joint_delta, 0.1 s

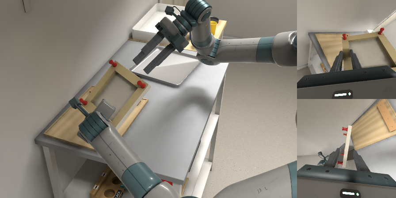R joints 57 39 -23 130 -120 99 112, 629 -197 1115, 68 37 -63, -48 -43 -77, 56. L joints 64 16 -51 72 -90 59 9, 773 -85 981, 20 -84 -50, -57 -52 64, 28. Torso joints 671. Base. Camera 514 848 1726, 7 -81 -58, -100 -9 0

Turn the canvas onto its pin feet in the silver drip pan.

R498498497498495497498500 L499500501500502500500472 B500500500
